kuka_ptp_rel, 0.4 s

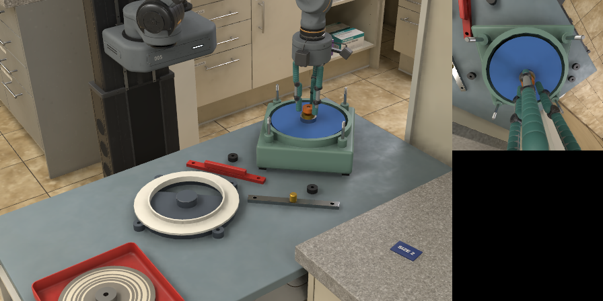R joints 12 -54 39 93 -15 56 118, 516 233 136, -1 -1 -100, -100 3 1, 37. Torso joints 805. Base. Camera 1741 -799 993, -72 45 -53, 55 84 -3

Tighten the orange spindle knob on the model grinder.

PTP_REL {A1 0.42, A2 -0.65, A3 0.10, A4 -0.21, A5 -0.33, A6 0.08, A7 -50.96}
